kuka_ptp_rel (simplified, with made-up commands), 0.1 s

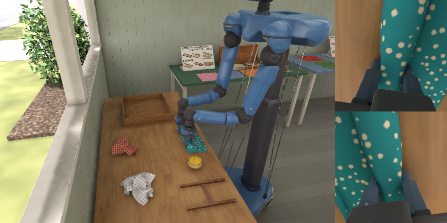R joints -16 4 89 0 -93 -73, 448 -107 16, 0 0 -100, 100 -2 0, 34. L joints -24 8 85 0 -93 -67, 450 54 16, 0 0 -100, -100 2 0, 34. Torso joints 754. Base. Camera 843 1220 929, -19 -86 -48, -97 22 -2

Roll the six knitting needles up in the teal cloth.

R: PTP_REL {A1 -0.01, A2 0.18, A3 -0.02, A4 0.00, A5 -0.46, A6 -0.01}
R: GRIP(32.9)
L: PTP_REL {A1 0.10, A2 0.12, A3 0.02, A4 0.17, A5 -0.33, A6 -0.05}
L: GRIP(32.8)
